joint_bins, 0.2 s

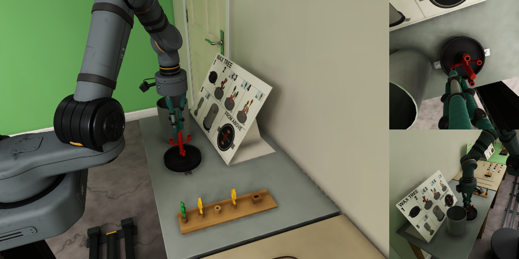R joints 1 -55 33 107 -12 47 12, 430 284 902, -1 -1 -100, 48 -88 1, 14. Torso joints 755. Base. Camera 308 -492 1389, 20 82 -54, 96 -28 -7

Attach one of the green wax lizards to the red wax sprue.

128 127 131 128 129 124 130 18 128 128 128 128
